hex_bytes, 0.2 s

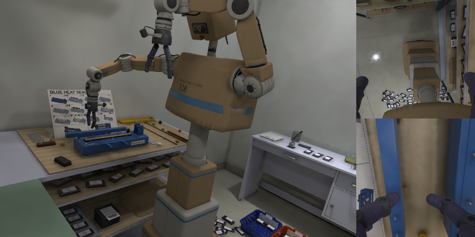R -453 489 1415, 0 100 0, 63 0 -78, 35, tips 0 -29 145, 0 22 146. L -64 76 919, 0 100 0, -63 0 78, 126, tips 0 75 146, 0 -74 147. Base. Camera 600, 4 25 97, 99 -15 0

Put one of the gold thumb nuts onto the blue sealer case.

7EF804802800800800B848007EA80480082480C8177F88048008008000008008008008008008009BC7DD84F
